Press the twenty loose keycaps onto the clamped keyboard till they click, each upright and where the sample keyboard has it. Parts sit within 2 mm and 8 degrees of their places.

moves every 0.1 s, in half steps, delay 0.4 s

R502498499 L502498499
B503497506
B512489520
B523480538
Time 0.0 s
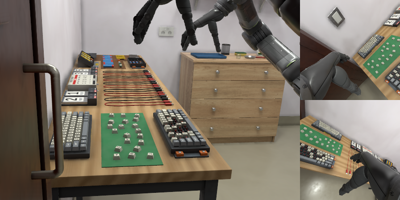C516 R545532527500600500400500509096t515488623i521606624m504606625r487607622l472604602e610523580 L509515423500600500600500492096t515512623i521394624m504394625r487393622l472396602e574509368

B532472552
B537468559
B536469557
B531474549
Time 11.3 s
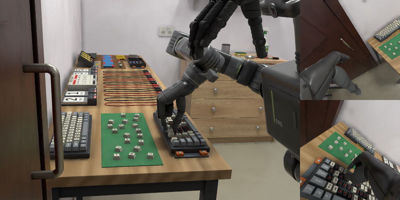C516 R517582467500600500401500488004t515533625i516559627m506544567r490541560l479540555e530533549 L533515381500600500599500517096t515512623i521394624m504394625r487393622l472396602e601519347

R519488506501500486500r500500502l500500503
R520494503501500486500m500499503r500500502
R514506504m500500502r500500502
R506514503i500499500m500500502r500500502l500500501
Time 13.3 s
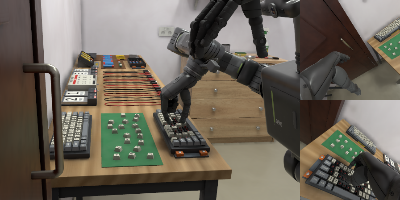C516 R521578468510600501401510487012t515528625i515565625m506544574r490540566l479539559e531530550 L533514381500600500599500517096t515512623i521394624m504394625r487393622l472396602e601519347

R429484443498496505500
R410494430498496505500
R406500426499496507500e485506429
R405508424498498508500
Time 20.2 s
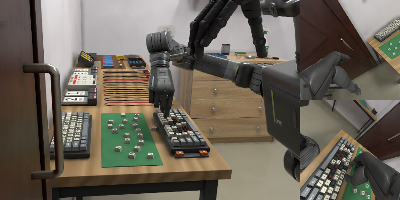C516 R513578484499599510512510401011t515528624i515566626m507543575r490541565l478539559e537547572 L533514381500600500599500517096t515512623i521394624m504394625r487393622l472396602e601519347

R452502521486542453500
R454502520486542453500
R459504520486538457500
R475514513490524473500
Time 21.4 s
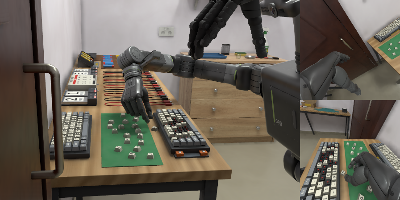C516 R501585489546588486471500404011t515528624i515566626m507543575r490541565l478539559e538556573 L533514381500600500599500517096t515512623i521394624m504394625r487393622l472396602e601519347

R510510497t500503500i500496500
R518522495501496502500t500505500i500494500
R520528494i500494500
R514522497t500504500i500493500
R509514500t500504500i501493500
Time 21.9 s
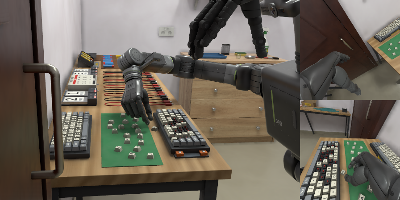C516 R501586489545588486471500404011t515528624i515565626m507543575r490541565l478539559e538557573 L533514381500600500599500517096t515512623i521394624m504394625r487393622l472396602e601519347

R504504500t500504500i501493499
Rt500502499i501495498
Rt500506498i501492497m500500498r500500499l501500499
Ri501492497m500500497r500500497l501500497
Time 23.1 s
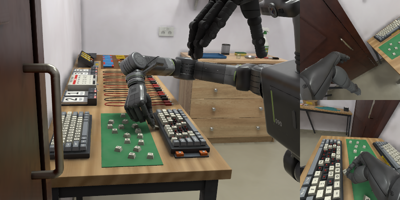C516 R504589488545588488473500404000t515539623i517549624m507543569r490541561l479539555e538559574 L533514381500600500599500517096t515512623i521394624m504394625r487393622l472396602e601519347

R486488496
Rt500502501
R500498500t500504500i500499500
Rt501502500
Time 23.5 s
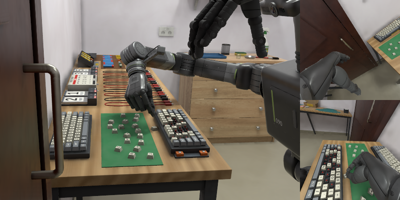C516 R504579488545589487473500404000t515539623i517550624m507543567r490541559l478541553e538555574 L533514381500600500599500517096t515512623i521394624m504394625r487393622l472396602e601518347

R498494501500496504500t501502499i500497499
R484484500502484512500t501498500i500502500
R463476499504466525500t501492500i499509500
R437482497505442543500t500490500i498513500
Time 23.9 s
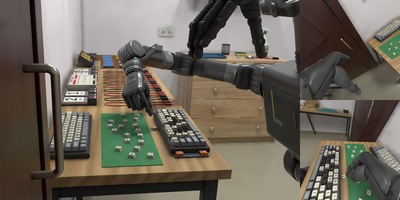C516 R502579487545588488473500404000t514540625i517552626m507543574r490540566l478539560e537554572 L533515381500600500599500517096t515512623i521394624m504394625r487393622l472396602e601519347

R419500498500428555500t500491500
R419524498495428555500e467498427
R436544503492442545500t500498500i500502500e479508452
R463548504495464528500
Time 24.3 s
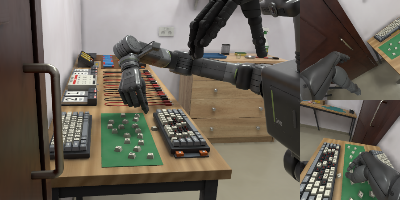C516 R496576488536593495488499401000t515535625i516557625m507543574r490540566l478539560e534553568 L533514381500600500599500517096t515512623i521394624m504394625r487393622l472396602e601519347

R484540504496482514500
R496520502
hold
R503498501
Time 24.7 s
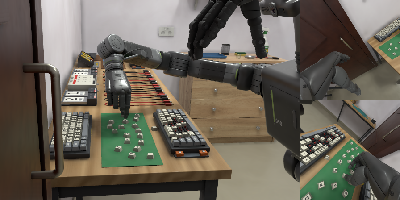C516 R481582487504600501532500405011t515528625i515565625m507543574r490540566l478539560e528552554 L533515381500600500599500517096t515512623i521394624m504394625r487393622l472396602e601518347

hold
Rt500502500i500499500
R501510502t500506500i500495500
R501526502501502502500
R501528502501504502500t500505500i500495500
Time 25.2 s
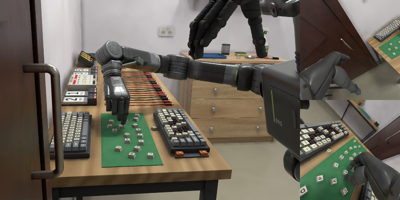C516 R479586487500600500537500407011t515528625i515565625m507543574r490540566l478539560e527554553 L533514381500600500599500517096t515512623i521394624m504394625r487393622l472396602e601519347

Rt500505500i501495500
Rt500501499i500498499
Rt501505498i501495498m500500499r500500498l501500499
R501492502m500500497r500500497l501500497
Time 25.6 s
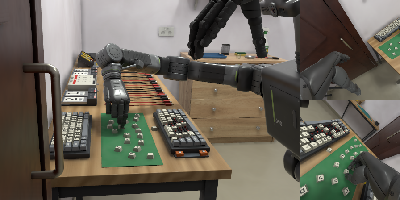C516 R479590487500600500535500406003t515534625i515560626m507543574r490540566l478539560e527556554 L533515381500600500599500517096t515512623i521394624m504394625r487393622l472396602e601519347

R503480501t501506499i501495499r500500497 L501498502
R515474499m500500497r500500497l500500497
R533478494t500505499m500500497r500500497
R560482488500506500500
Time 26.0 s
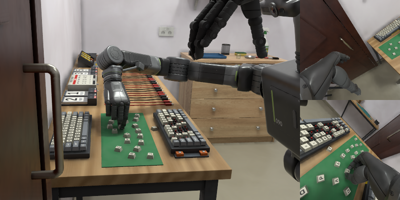C516 R479591487500600500535500406002t515534624i516559625m507544573r490540565l479539559e528557554 L533515381500600500599500517096t515512623i521394624m504394625r487393622l472396602e601519347

R584480482500514500500m500500498r500501498l500501499e524494553
R605472480499520498500e531488563
R615464477497524499500e534482559
R617470476499524498500
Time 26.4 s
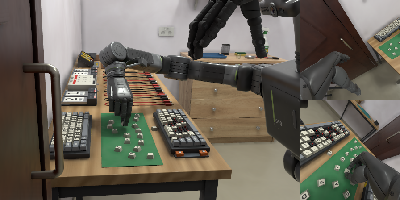C516 R483587487499600500535501406002t515535625i516559626m507544569r490540561l479539555e528555556 L533515381500600500599500517096t515512623i521394624m504394625r487393622l472396602e601519347

R610484477500522500500
R589498480499516498500
R561502487
R533502494
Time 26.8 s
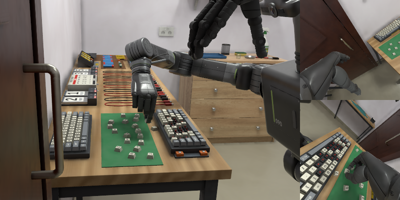C516 R506581482499600500519500402002t515535624i516559626m507544568r490541560l478540555e535552570 L533514381500600500599500517096t515512623i521394624m504394625r487393622l472396602e601518347

hold
R504500500
hold
R503498501
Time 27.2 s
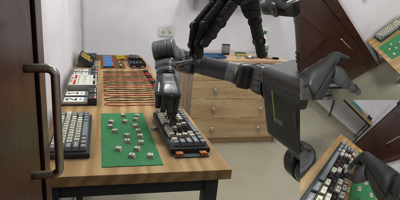C516 R519581479500600500512500401002t515535624i516559626m507544568r490541560l478540555e538552573 L533515381500600500599500517096t515512623i521394624m504394625r487393622l472396602e601519347

Rt501503499i500496499
R501502502t500501500i500499500
R501504502t500499500i500501500
R501504502t500499500i500502500
Rt500498500i500502500
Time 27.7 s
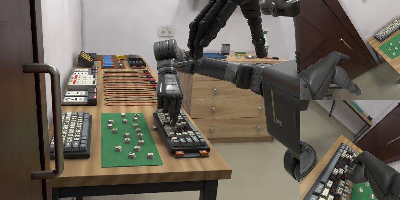C516 R520581479500600500512500401002t515535624i516559626m507544568r490541560l478540555e538552573 L533515381500600500599500517096t515512623i521394624m504394625r487393622l472396602e601519347

Rt500497500i500503500
R502496504503500501500t500495500i499505500m500500502r500500502l500500501
R500488509507500501500m500499503l500499502
R497484515513500502500i499502500m500499503l501498503
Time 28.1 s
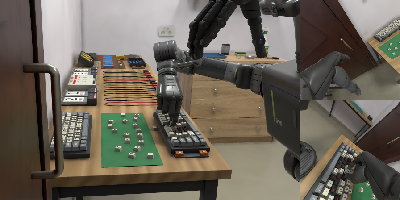C516 R520582479500600500512500401005t515533625i516561626m507544568r490541560l478540555e538553573 L533515381500600500599500517096t515512623i521394624m504394625r487393622l472396602e601519347

R497488520513500502500m499500502r500500502l501499503e500476496
R497498520513500502500m499500502e502482499
R499508514m500500502r500500502
R500516504m500500502r500500502l500500501
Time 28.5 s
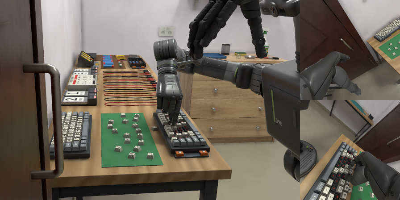C516 R520581480500600503512503401011t515528625i515566626m507543570r490541562l478540556e538552573 L533515381500600500599500517096t515512623i521394624m504394625r487393622l472396602e601519347

R501526502m500501502l500500501
R501530502r500500502
R500530504r500499501
R501524506
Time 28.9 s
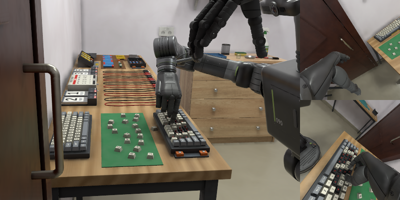C516 R519581483499600510512510401011t515528625i515566626m506543573r490541564l479539558e538549573 L533514381500600500599500517096t515512623i521394624m504394625r487393622l472396602e601518346

R500508509i499505502
R501490511i499506502
R502476508i499506502
R502468504
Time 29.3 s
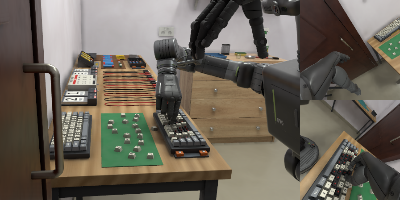C516 R519582482498600508512508401010t515528625i516561624m506544574r490540566l479539559e538550573 L533515380500600500599500517096t515512623i521394624m504394625r487393622l472396602e601518346

R504474500i500500499
Ri500498499
hold
R501498502
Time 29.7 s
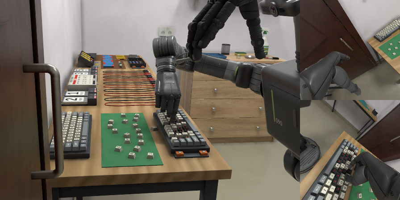C516 R518580483499600509512510401013t515528625i515567626m506544575r490540566l479539559e538549573 L532515381500600500599500517096t515512623i521394624m504394625r487393622l472396602e601519347

hold
R504486491
R507472476497500499500
R513464443493498499500e476480460
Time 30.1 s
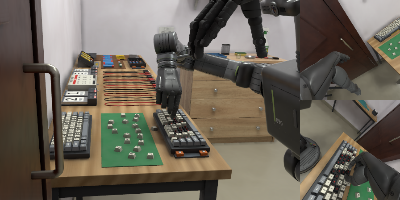C516 R519578483498600510512510401012t515528625i515566626m506544575r490540566l479539559e538548572 L533514381500600500599500517096t515512623i521394624m504394625r487393622l472396602e601518346

R516466412490496498500e466476437
R519488399488494499500e463490431
R519512408488496499500e469504437
R515532440492498498500
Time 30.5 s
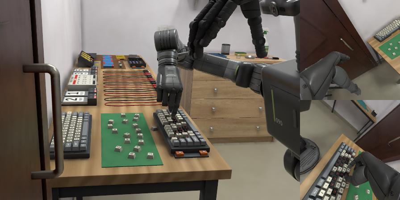C516 R519574480499600509512509401012t515528625i515566626m506544575r490540566l479539559e537547570 L533514381500600500599500517096t515512623i521394624m504394625r487393622l472396602e601518346

R509536470495498498500
R502528492
hold
R501500502
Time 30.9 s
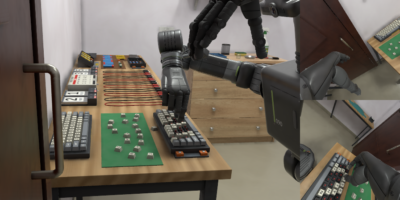C516 R523574461500600502515502401012t515528625i515566626m506544575r490540566l479539559e530545558 L533515380500600500599500517096t515512623i521394624m504394625r487393622l472396602e601519347

hold
hold
R484488504500502500500
R460480506500504500500
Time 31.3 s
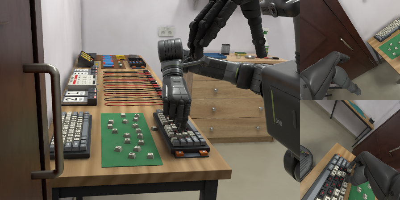C516 R523578458500600500516500401012t515528625i515566626m506544575r490540566l479539559e529548556 L533514381500600500599500517096t515512623i521394624m504394625r487393622l472396602e601519347

R426480506500506500500
R399490507498506501500e490498473
R384504508498508501500
R382516509501508502500
R400534508501506502500
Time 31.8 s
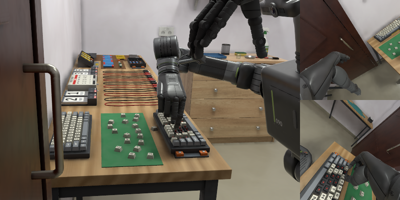C516 R518576459500600500514500401012t515528625i515566626m506544575r490540566l479539559e529547555 L533514381500600500599500517096t515512623i521394624m504394625r487393622l472396602e601519347

R420542507501506502500
R448544505
R476536502498502501500
R494522501
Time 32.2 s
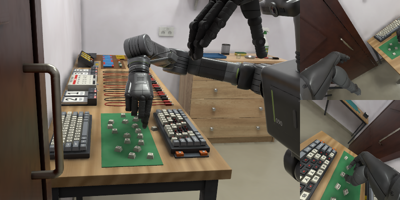C516 R495578460501600500509500400012t515528625i515566626m506544575r490540566l479539559e527548550 L533515381500600500599500517096t515512623i521394624m504394625r487393622l472396602e601518347

hold
hold
hold
R502514504501502502500t500506500i500494500e500500504
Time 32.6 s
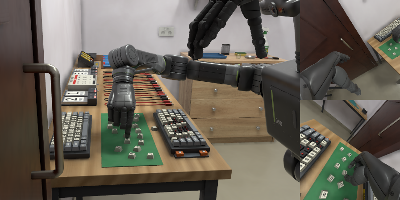C516 R486586460501600500507500400012t515528625i515566626m506544575r490540566l479539559e525553545 L533515381500600500599500517096t515512623i521394624m504394625r487393622l472396602e601518346

R502528504501504502500e502508508
R502526504t500506500i501494500e501510506
Rt500505500i501494500
Rt500502499i500498499
R503500501t501506498i501494498m500500498r500500498l500501499
